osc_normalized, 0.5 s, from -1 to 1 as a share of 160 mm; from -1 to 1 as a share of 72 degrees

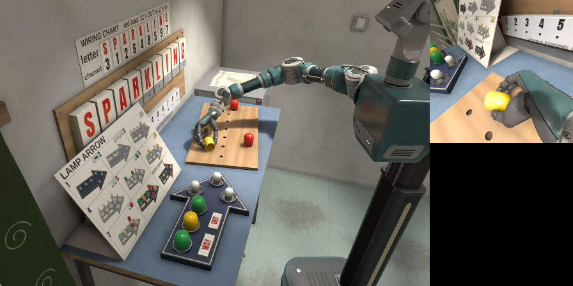R 579 -254 39, -19 68 -71, 96 27 1, 34, tips 15 22 124, 23 71 126, 5 70 125, -10 40 61, -21 39 56. Base. Camera 600 836 758, -4 -83 -55, -100 2 3

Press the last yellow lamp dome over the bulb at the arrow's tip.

[-0.006, 0.012, 0.136, -0.213, -0.060, -0.007, 0.61, 0.000, 0.000, 0.000, 0.000, 0.000, 0.000, 0.000, 0.000, 0.000, 0.001, 0.006, -0.026, -0.004, -0.001, -0.010, 0.000, 0.000, 0.000]
